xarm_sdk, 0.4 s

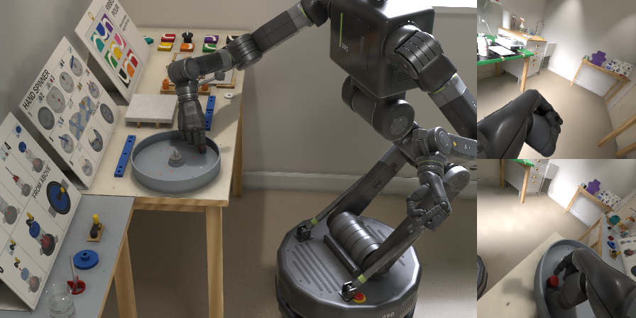R 532 -56 44, -13 4 -99, 30 95 -1, 17, tips 15 24 124, 16 69 125, 6 43 74, -10 40 65, -22 40 59. L 290 608 164, 80 19 -57, 23 -97 0, 0, tips 21 -44 81, 17 -48 124, 6 -44 74, -10 -41 66, -22 -39 60. Base. Camera 1117 1516 1162, -33 -75 -57, -91 41 0
right.set_servo_cartesian([532.3, -55.8, 43.9, -179.7, -7.9, 162.3])
right.set_gripper_position(154)
right.move_thumb(15.1, 24.0, 124.4)
right.move_index(15.6, 69.5, 125.4)
right.move_middle(6.2, 43.3, 73.7)
right.move_ring(-9.6, 40.5, 65.0)
right.move_little(-21.9, 39.9, 58.7)
left.set_servo_cartesian([289.6, 607.9, 164.3, 179.6, -55.3, 13.8])
left.set_gripper_position(0)
left.move_thumb(21.0, -44.5, 80.6)
left.move_index(17.2, -47.7, 124.5)
left.move_middle(6.2, -43.6, 74.3)
left.move_ring(-9.6, -40.6, 66.3)
left.move_little(-22.2, -38.8, 59.8)
base.move(0.0, 0.0, 0.0)

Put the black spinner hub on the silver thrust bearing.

right.set_servo_cartesian([532.1, -57.1, 58.8, -179.6, -7.9, 161.3])
right.set_gripper_position(155)
right.move_thumb(15.3, 23.7, 124.4)
right.move_index(15.5, 69.1, 125.4)
right.move_middle(5.8, 43.8, 74.0)
right.move_ring(-9.6, 40.5, 66.0)
right.move_little(-20.9, 38.9, 59.7)
left.set_servo_cartesian([289.5, 607.9, 164.3, 179.8, -55.3, 13.7])
left.move_thumb(20.6, -44.4, 80.5)
left.move_index(16.6, -47.6, 124.4)
left.move_middle(6.0, -43.9, 74.4)
left.move_ring(-9.7, -40.0, 66.7)
left.move_little(-22.3, -38.6, 59.5)
